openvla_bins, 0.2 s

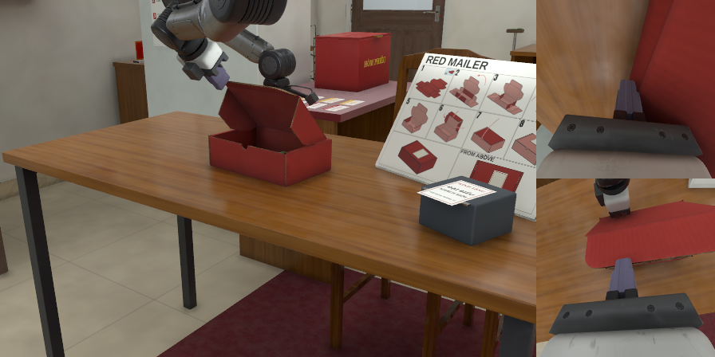R -107 -223 1249, 48 52 71, 73 20 -65, 0. L 25 -124 1439, 2 95 32, -68 25 -69, 0. Base. Camera 1208, -1 -95 -32

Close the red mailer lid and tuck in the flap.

130 140 134 120 125 135 1 128 128 128 128 128 128 1 128 128 128
